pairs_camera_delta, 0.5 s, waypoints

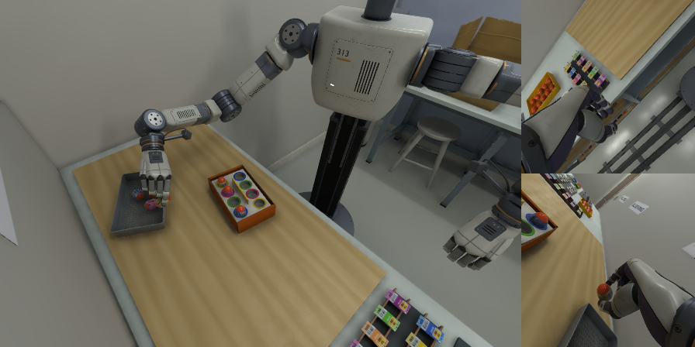R -282 73 711, -10 94 33, 47 34 -81, 16, tips 15 25 124, 15 68 126, 6 44 64, -10 42 58, -22 41 52. L 482 180 604, 26 56 79, 84 -54 11, 18, tips 15 -30 124, 21 -63 126, 4 -63 125, -13 -64 122, -28 -66 109. Base. Camera 688, 2 -70 -71

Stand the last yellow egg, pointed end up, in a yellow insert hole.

R: position x=+136 y=-19 z=+7 rotation rx=+22.9 ry=+0.6 rz=-27.9 grip=-15 thumb thumb_x=+1 thumb_y=+8 thumb_z=-2 index index_x=+1 index_y=-8 index_z=-2 middle middle_x=+0 middle_y=+0 middle_z=+0 ring ring_x=+0 ring_y=+0 ring_z=+1 little little_x=+1 little_y=-1 little_z=+0 | L: position x=+0 y=+0 z=+0 grip=+1 thumb thumb_x=+0 thumb_y=+0 thumb_z=+0 index index_x=+0 index_y=+0 index_z=+0 middle middle_x=+0 middle_y=+1 middle_z=+0 ring ring_x=+0 ring_y=+0 ring_z=+0 little little_x=+0 little_y=+0 little_z=+0 | base forward=+0 left=+0 turn_left=+0.0
